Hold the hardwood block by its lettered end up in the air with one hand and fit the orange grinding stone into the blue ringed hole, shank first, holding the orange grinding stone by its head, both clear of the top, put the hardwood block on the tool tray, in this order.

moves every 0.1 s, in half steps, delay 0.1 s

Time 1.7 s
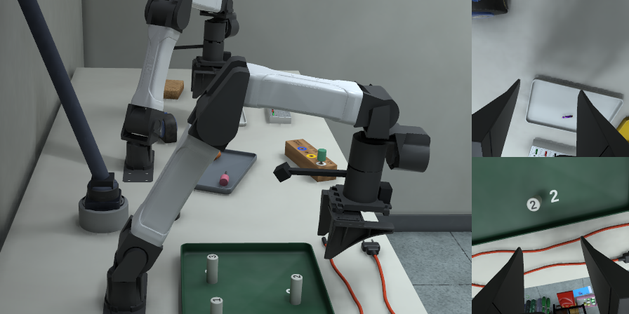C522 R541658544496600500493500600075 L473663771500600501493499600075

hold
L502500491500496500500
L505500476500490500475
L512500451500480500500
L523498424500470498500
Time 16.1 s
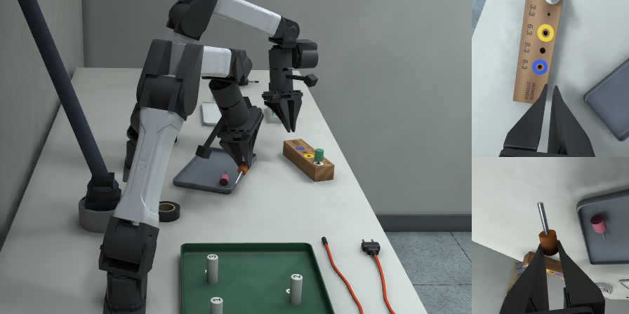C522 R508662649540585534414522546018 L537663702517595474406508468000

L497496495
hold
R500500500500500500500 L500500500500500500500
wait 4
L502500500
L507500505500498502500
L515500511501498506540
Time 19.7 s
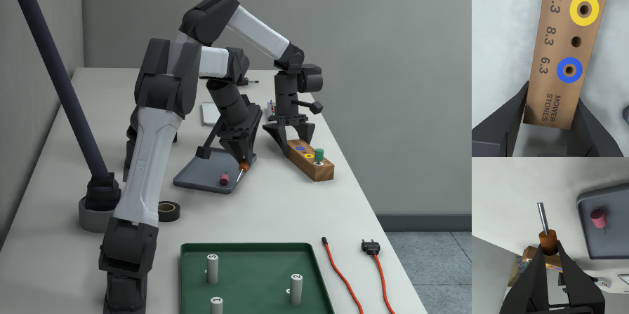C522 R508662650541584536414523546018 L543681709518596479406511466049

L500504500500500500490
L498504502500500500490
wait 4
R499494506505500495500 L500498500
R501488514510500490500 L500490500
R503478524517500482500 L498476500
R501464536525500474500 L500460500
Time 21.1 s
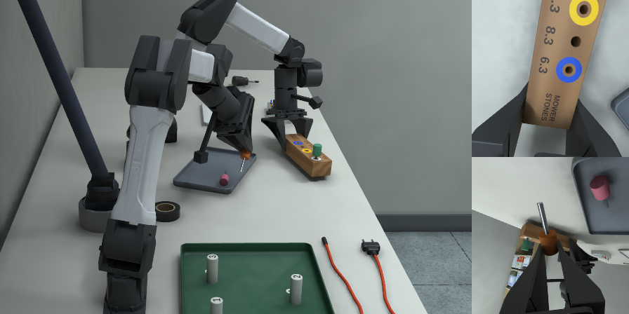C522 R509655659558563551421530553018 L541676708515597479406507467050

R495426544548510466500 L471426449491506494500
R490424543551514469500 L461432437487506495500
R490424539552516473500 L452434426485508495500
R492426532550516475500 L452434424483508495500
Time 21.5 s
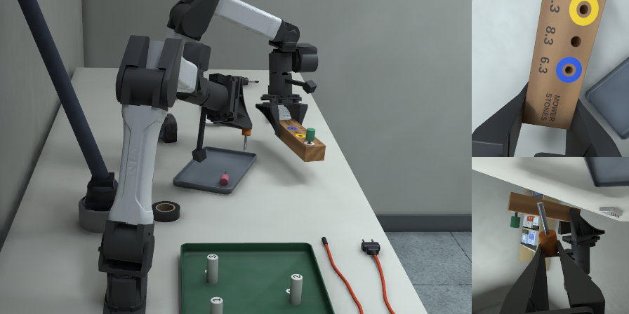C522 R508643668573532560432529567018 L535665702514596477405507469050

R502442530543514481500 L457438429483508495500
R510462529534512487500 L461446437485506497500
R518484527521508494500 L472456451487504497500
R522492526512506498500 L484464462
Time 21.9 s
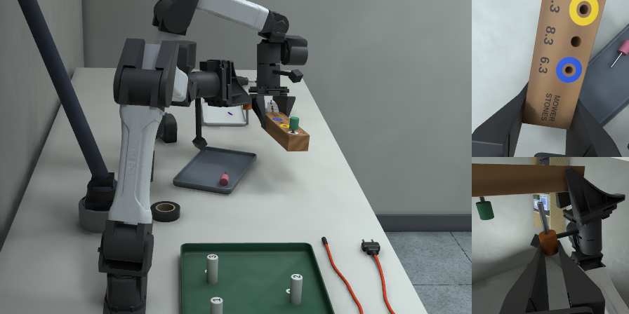C522 R508631673581504558442516580018 L526657691511595472404503473050

R517494521506502499500 L495472475489502494500
R519492514
hold
hold
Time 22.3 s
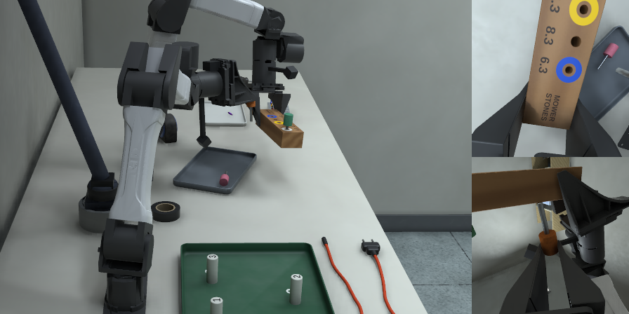C522 R511631677582501557443513581018 L523655689510595470403502474050

hold
hold
R506492501504500501500
R508486500507502503500
R512478500511502506500
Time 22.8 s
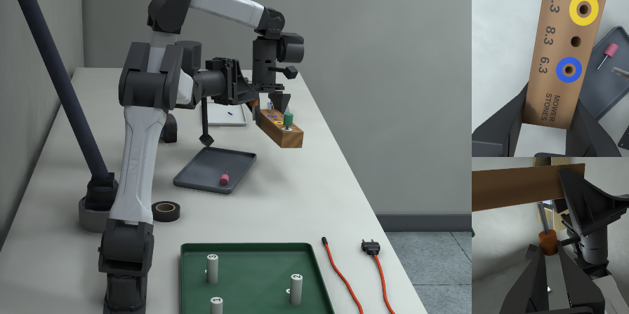C522 R512630677582501557444511582018 L524655689510595471403503474050

R515468501514500507500
R519464504516500509500
R522464508514502507500
R523470514511502504500
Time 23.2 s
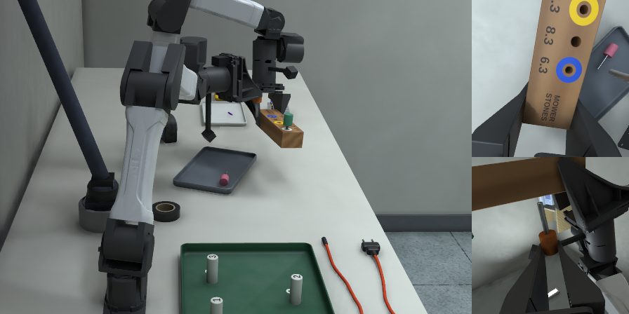C522 R515628678583502556444504583018 L524655689510595471403503474050

R527482521
R528498525
R528510525
R524512518
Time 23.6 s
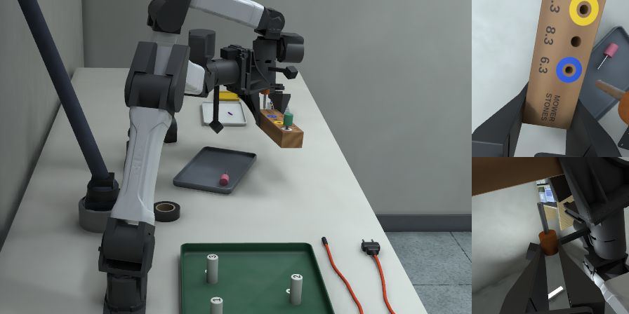C522 R520625681583500556444500583018 L524655689510595471403503474050

R520508510
R517504503
R512500498
R509498496
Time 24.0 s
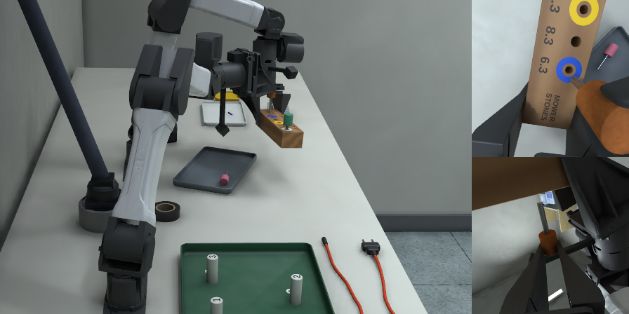C522 R523627683583501556444501583018 L524655689510595471403503474050

hold
R504500497
hold
hold
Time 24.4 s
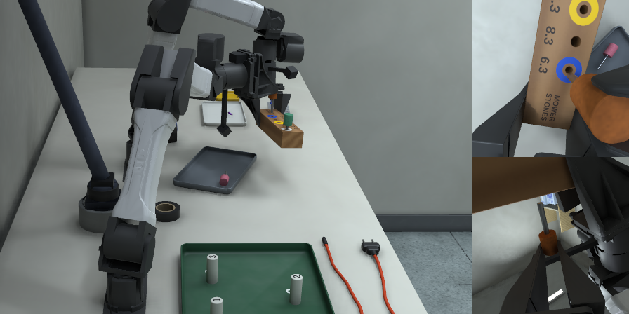C522 R524627682583501556444501583018 L524655689510595471403503474050

hold
R504496499504498501500
R504496497
R504498497502498502500
R504496497501498504500
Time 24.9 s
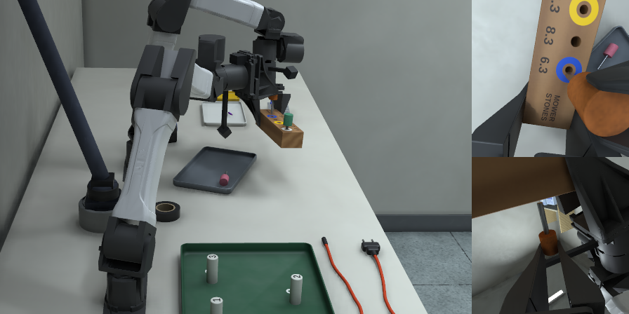C522 R524628682583501556444500583018 L524655689510595471403503474050

R503496495501498504500
R503496495501496506500
R503498495
R503500495501498504500
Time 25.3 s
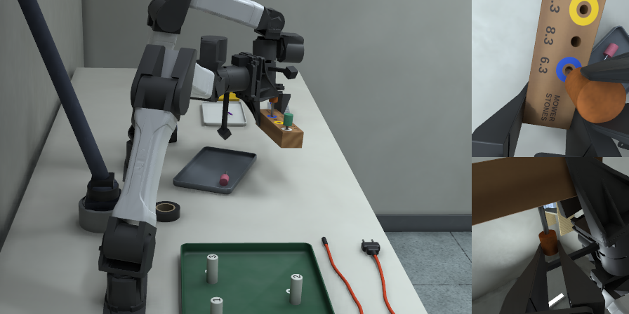C522 R524629682582504558442499582018 L524655689510595471403503474050

R503500495499498504500
R502502498
hold
hold
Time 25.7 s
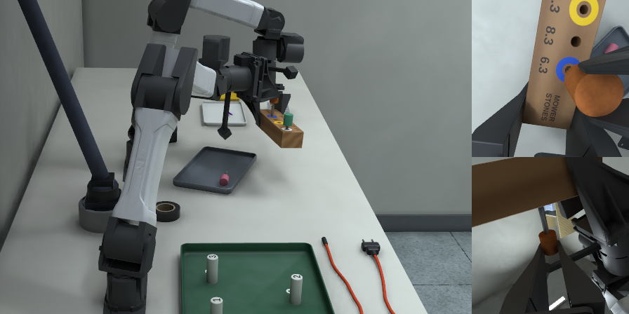C522 R524630682581506559441498581018 L524655689510595471403503474050

hold
R502498498
R500500498
R499504496
R505508495
R502510498
R500508498
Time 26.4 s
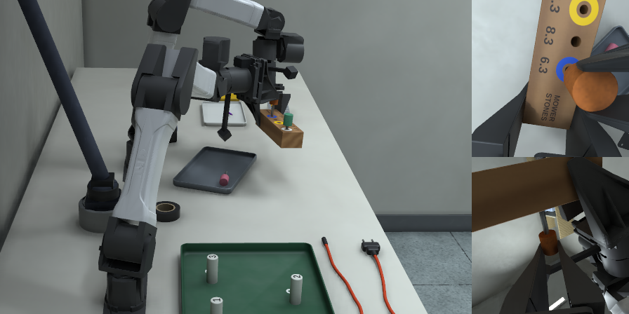C522 R525631682580506559441498581018 L523655689510595471403503474050

R500508498
R504510497
R504510497
hold
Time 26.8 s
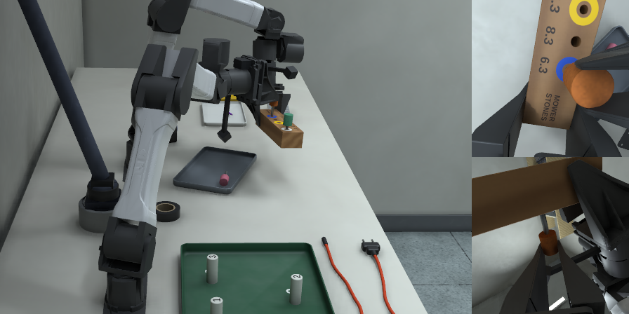C522 R524632682580505559441498580018 L523655689510595471403502474050

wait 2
R502510500
R502512500498500500500
R498514500
R498516500498500498500
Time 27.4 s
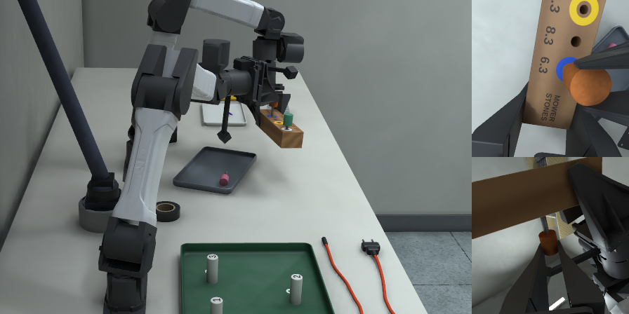C522 R524632682580506559441498580018 L523655689510595471403502474050

R502520498
R502522498496502499500
R502524498
R504526497
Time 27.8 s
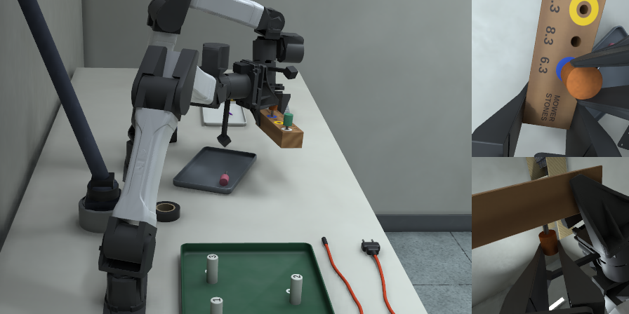C522 R523634682580506559441499580018 L523655689510595471403502474050

R503524495
R498522498498500498500
R500526498
R500528498
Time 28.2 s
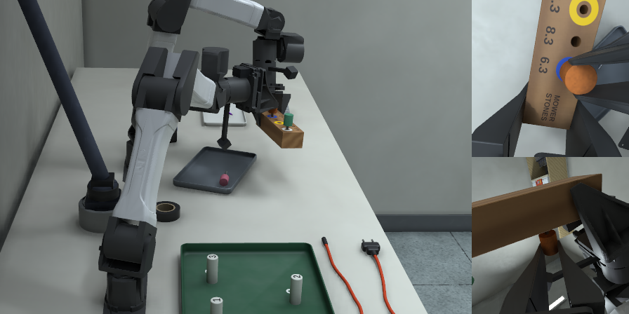C522 R524636682580504559441499580018 L524655689511595471403503474050

hold
hold
R500524498494500501517
R500520498
R496516501
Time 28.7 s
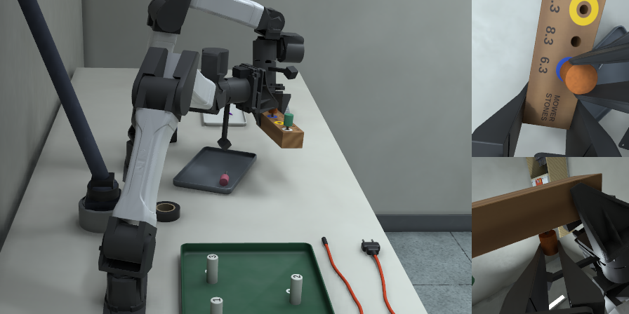C522 R524636682580504559441498581027 L524655689511595471403503474050

R498510500
R497506496
R493500493
R481494488
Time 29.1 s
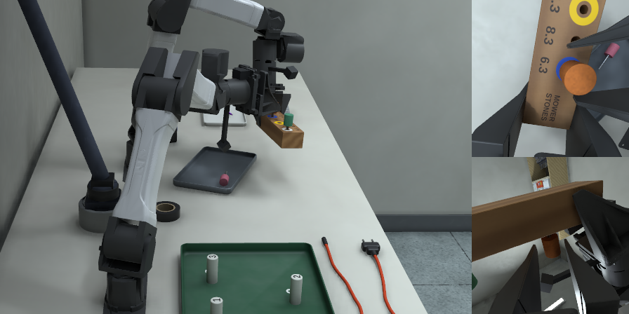C522 R523637681580505559441500581035 L524655689511595471403503474050

R469488480
R457474468
R447466460
R442464457
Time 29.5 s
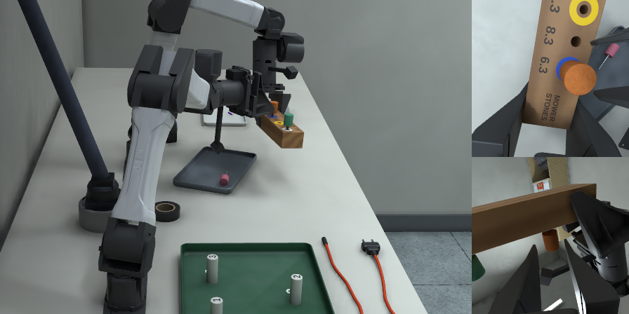C522 R519636678580507559441501580035 L524655689511595471403503474050

R447470462
R457480468
R469486478
R481492488
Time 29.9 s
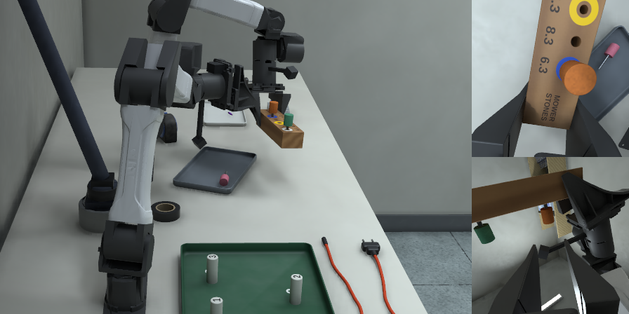C522 R509631671580506559441501580035 L524655689511595471403503474050

hold
hold
hold
R496490489 L494482483491504494500
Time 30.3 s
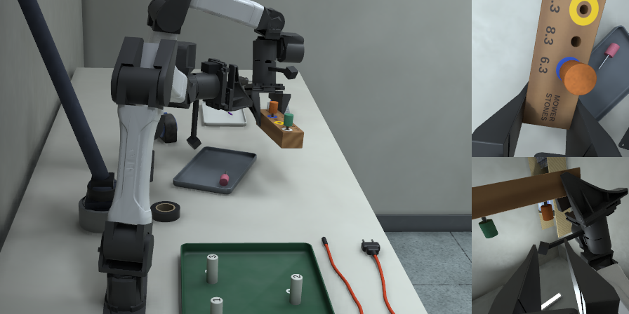C522 R507631670580506559441501580035 L524655689511595471403503474050

R496484478 L487488484491510494500
R494476462 L475496487492518491500
R490468449 L466502493494526491500
R488464431 L455508499496532489500
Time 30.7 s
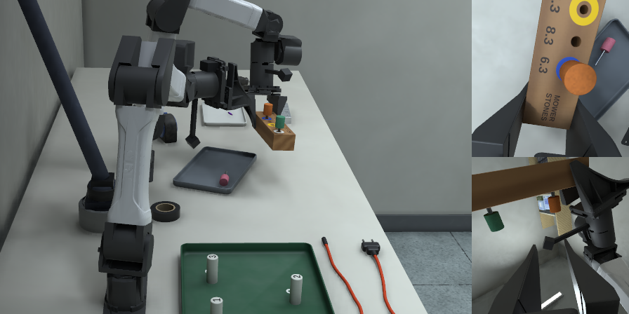C522 R507629665581506559441501581035 L520657689509595470402504482050

R487462425500500500500 L447514503498536488500
R487466427 L441518502498538490500
R493470436 L439520500498540490500
R494480450 L439518500498540490500
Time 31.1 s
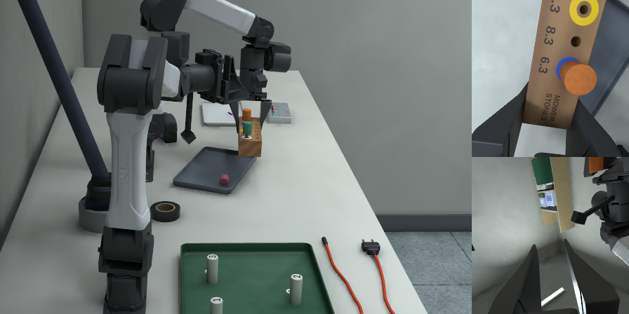C522 R504621652580505559441500581035 L510663692505596472400507506050

R495488464 L441518500498538490500
R500496478 L447520499498534492500
L452524495497528495500
L464528493495520497500
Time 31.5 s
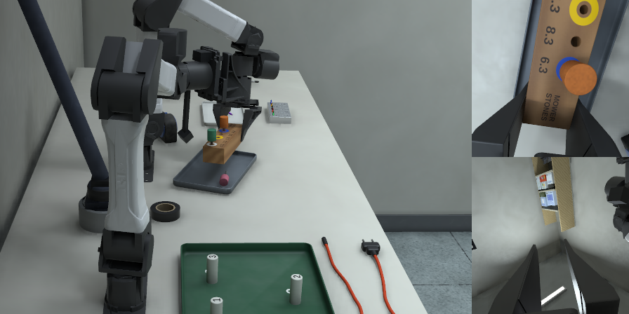C522 R504619647581506559441500581035 L500669694503597475405511530050

L473530489493512497500
L483532489494504499500
L487532488494500501500
L492528489495500503500
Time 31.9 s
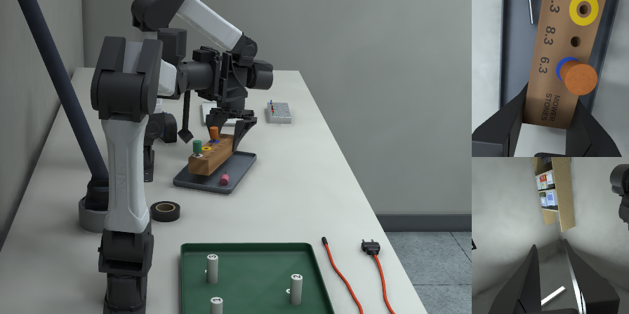C522 R504619647581506559441500581035 L496676695503597476408512538050

L492524491
L491518494495498505500
L490512492495498505500
L491506494497498505500
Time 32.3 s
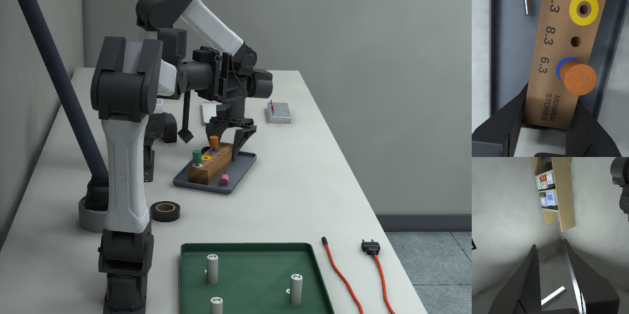C522 R504619647581506559441500581035 L496682695503597477408511538050

L493506495
hold
hold
L495504495499500504518
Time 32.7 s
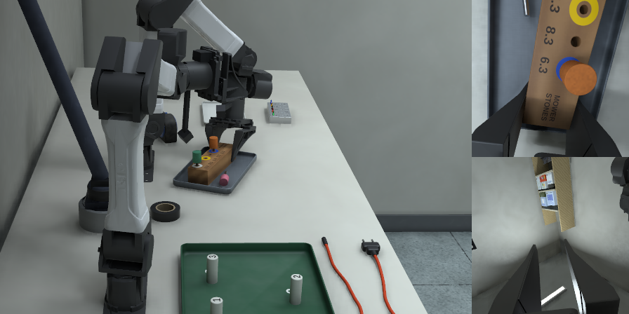C522 R504619647581506559441500581035 L495682696502597477408511538050

L497502496
hold
L498500498498500500500
L500494500
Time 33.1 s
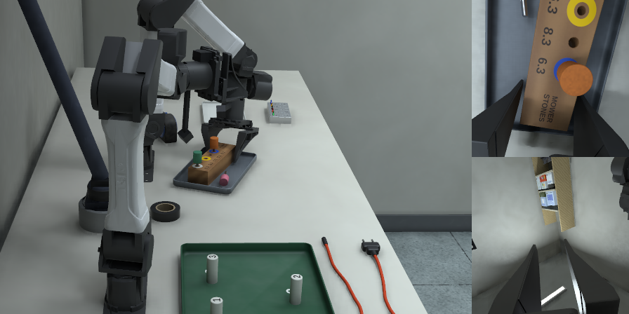C522 R504619647580506559441500581035 L495682695501597477408510537068

L500484500
L502470502
L505456505
L507440513502500498500
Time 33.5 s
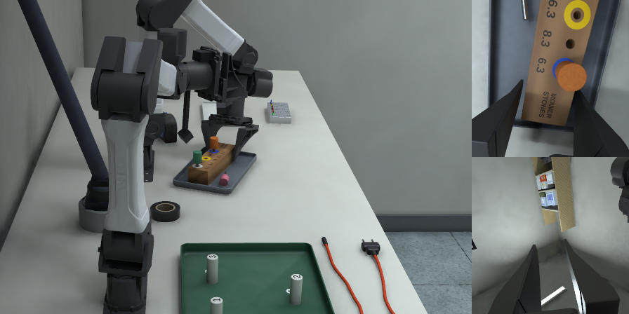C522 R504619647580506559441500581035 L495679695500597476408509537068

L508430517
L508426521502500498500
L506432519502500498500
L503446516
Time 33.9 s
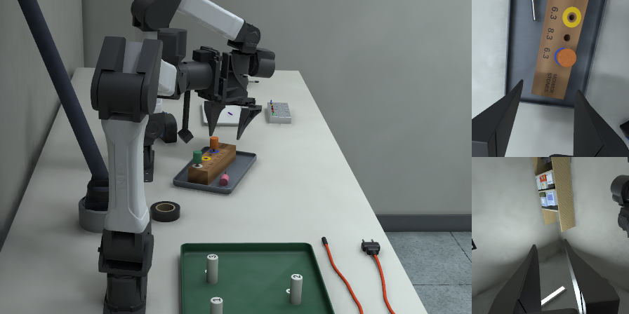C522 R504619647580506559441500581035 L497667698502597477408510537068

L502462512
L502478508502500498500
hold
hold
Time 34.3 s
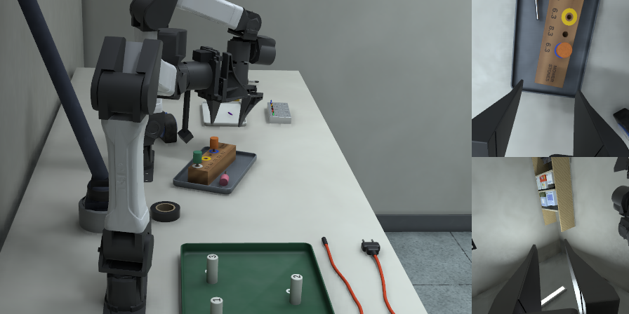C522 R504619647580506559441500581035 L497661700502597477408511537068

hold
hold
hold
hold
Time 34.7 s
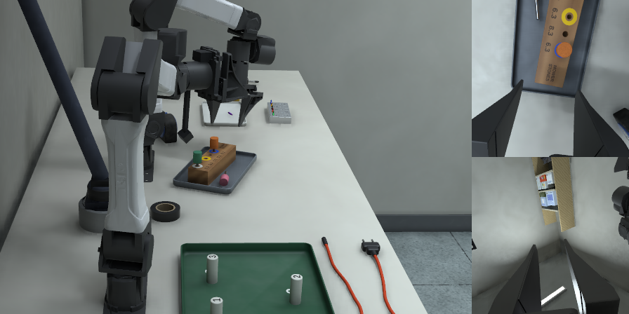C522 R504619647580506559441500581035 L497661700502597477408511537068

hold
hold
hold
hold
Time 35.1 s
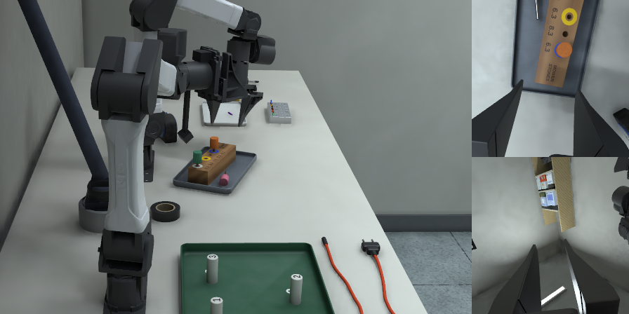C522 R504619647580506559441500581035 L497661700502597477408511537068

done
